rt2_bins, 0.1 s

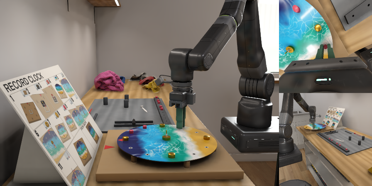R 443 267 61, 0 0 -100, -50 -87 0, 13. Base. Camera 607 1142 344, -2 -98 -19, -100 3 0

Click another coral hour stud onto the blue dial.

0 128 128 129 128 128 128 196 128 128 128
